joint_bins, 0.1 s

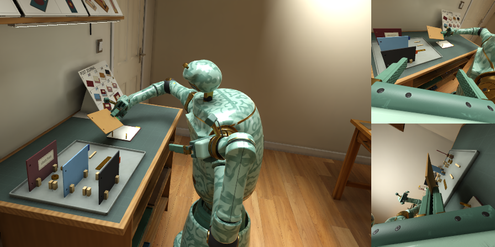R joints 123 79 -124 102 -2 60 -75, 542 -265 111, 31 95 0, 54 -18 -82, 3. L joints 38 47 63 137 -92 130 -40, 301 308 245, 46 -83 -32, -87 -49 1, 110. Torso joints 162. Base. Camera 519 1095 632, -23 -90 -37, -97 21 11

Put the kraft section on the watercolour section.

127 135 133 124 109 140 149 0 128 128 128 128 128 128 128 255 128 128 128 128
